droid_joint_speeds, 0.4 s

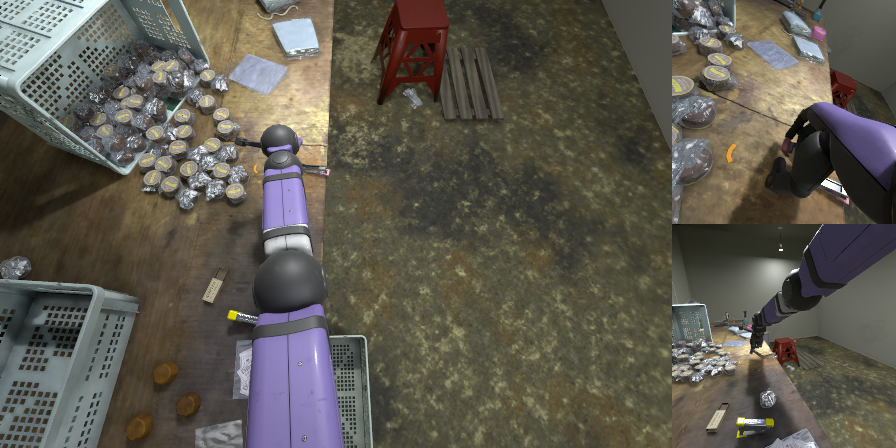R joints -11 55 23 -2 -44 27, 728 182 46, -6 27 -96, 99 -14 -10, 13, tips 18 25 104, 18 71 106, 6 35 83, -8 30 73, -18 31 65. Torso joints 245. Base. Camera 256 2 752, 36 1 -93, 3 -100 0

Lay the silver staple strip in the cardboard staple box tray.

[0.01, -0.19, 0.47, 0.01, -0.29, 0.00, 0.86, 0.000, 0.000, 0.000, 0.000, 0.000, 0.000, 0.000, 0.001, 0.003, 0.000, 0.002, 0.004, -0.002, 0.002, 0.005, 0.000, 0.000, 0.000, 0.000]
